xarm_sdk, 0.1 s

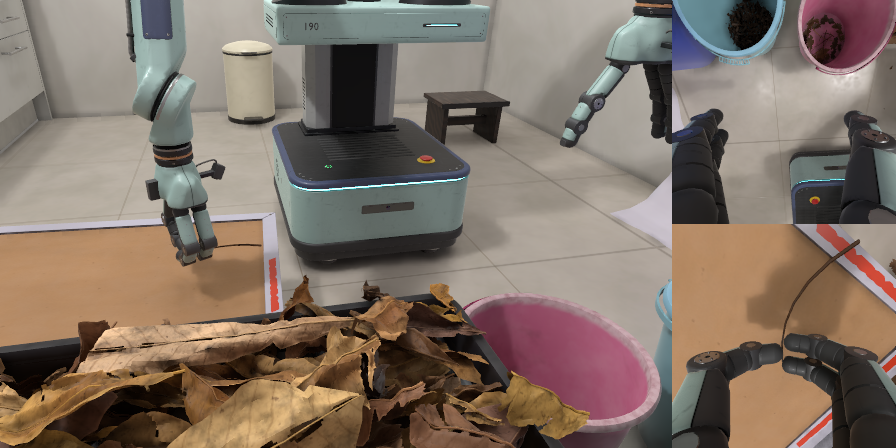R 555 -468 262, 0 0 -100, 90 43 0, 0, tips 0 -13 159, 15 9 160, -15 9 160. L 678 247 485, 0 0 -100, 0 -100 0, 152, tips 0 92 177, 15 -91 178, -15 -91 178. Camera 1336 -380 716, -86 20 -46, 22 98 1
right.set_servo_cartesian([555.4, -467.7, 262.1, 179.8, -0.1, 115.6])
right.set_gripper_position(0)
right.move_thumb(0.0, -12.8, 158.8)
right.move_index(15.2, 9.0, 159.7)
right.move_middle(-15.2, 8.8, 159.7)
left.set_servo_cartesian([677.9, 246.6, 484.8, -180.0, 0.0, 0.0])
left.set_gripper_position(850)
left.move_thumb(0.0, 92.0, 176.6)
left.move_index(15.2, -90.6, 178.0)
left.move_middle(-15.2, -90.6, 178.0)

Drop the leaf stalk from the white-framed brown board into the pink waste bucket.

right.set_servo_cartesian([557.1, -445.9, 271.8, 178.7, -1.1, 111.2])
right.move_thumb(0.0, -10.7, 157.1)
right.move_index(15.2, 7.6, 158.9)
right.move_middle(-15.2, 6.8, 158.6)
left.set_servo_cartesian([677.7, 246.3, 484.9, -180.0, 0.0, 0.0])
